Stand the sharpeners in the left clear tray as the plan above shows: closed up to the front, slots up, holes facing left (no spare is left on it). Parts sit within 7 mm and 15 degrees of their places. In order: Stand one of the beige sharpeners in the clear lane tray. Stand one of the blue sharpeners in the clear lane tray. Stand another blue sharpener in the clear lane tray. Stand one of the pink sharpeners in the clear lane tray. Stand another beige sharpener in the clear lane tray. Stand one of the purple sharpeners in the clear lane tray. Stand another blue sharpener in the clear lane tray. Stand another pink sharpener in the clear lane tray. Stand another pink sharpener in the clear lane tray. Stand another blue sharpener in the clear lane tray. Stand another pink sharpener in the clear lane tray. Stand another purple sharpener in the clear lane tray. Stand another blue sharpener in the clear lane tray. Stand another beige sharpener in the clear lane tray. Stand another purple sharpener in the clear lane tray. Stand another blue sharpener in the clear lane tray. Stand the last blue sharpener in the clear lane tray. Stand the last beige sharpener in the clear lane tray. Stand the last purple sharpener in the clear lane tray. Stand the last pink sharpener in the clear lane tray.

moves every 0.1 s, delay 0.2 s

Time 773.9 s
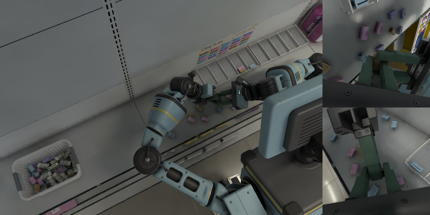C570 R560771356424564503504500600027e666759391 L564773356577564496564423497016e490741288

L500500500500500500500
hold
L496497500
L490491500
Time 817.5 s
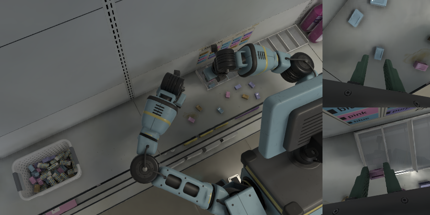C570 R556778385492599515588500547028e636741381 L513780354500600500588500452031e488736281

R501518499 L502516501
R501515498 L501514500
R501510499 L500508500
R500505499 L500504500
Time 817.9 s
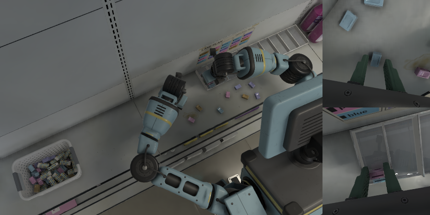C570 R556785385492599515588500547028e637745381 L514786354500600500587500452031e487738282

R500502500 L500501500
R500501500
hold
hold
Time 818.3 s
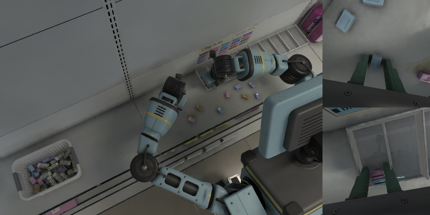C570 R557787384492599515588500547028e637746382 L515788354500600500587500452031e487739282

R500501500500500500510 L500500500500500500482
R500501500500500500503
hold
hold
hold
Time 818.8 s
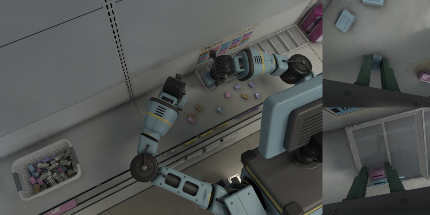C570 R557787384492599515588500547031e637746382 L515788354500600500587500452016e487739282

L500500500500500500496
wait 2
R500493500 L500492500
R500486500 L501484500
R500476500 L505477500500499498500
R501472499500499500500 L512477500500497494500
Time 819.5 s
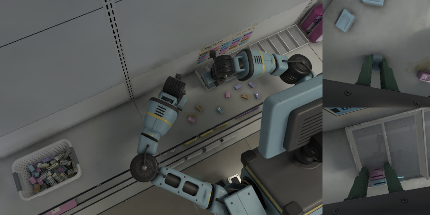C570 R557787384492599515588500547031e637746382 L514787354500600500587500452016e487739282

R501474496501495503500 L525482502499494487500
R503481491501490506500 L537491503498491482500
R506487484501482511500 L543496503497489479500e502506507
R508492478503475515500 L544496503496489478500e501507504
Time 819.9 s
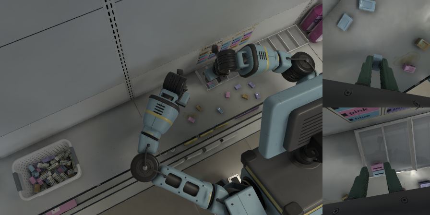C570 R557776384490598515587501550031e638740381 L520778354510600500589491456016e488736283

R509493474505472517500 L544496503495489477500e501510505
R509494473507472518500 L544496504495489477500e501514506
R509493473509472519500 L544496504494490478500e501514505
R510492473511473519500 L543495503493490478500
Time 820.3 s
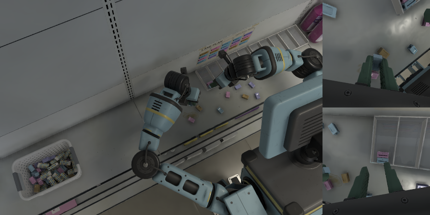C570 R560771375466593512564513576031e650743387 L539776355540592497588461472016e489740286

R510493473513475519500 L541495503493491479500
R509492474514477519500 L536496502493493481500
R508493478512481516500 L524497502495496487500
R506495485509487511500 L512498501498497493500
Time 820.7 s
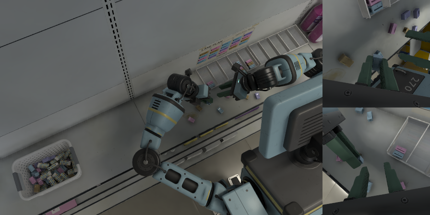C570 R564768363437577507525511596031e664751391 L557774356567574497573433490016e489746288

R502498492505493506500 L504499501
L501500500500500499500
hold
hold
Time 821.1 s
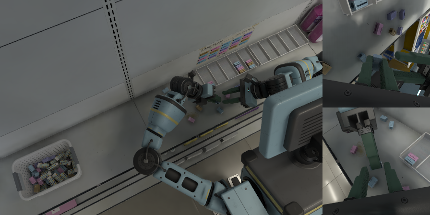C570 R567765356423564503504500600031e672755391 L564773357576564497564424497016e490749289

hold
hold
R497503500500500500513
R494507500
R490512500
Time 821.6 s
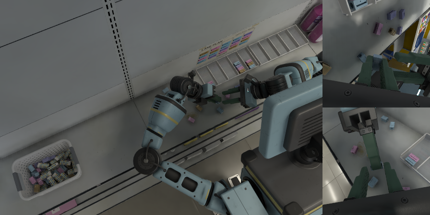C570 R566766356423564503503500600031e672755391 L564773357577564497564423497016e490750289

R487513500
R488511500
R491507500
R496504500
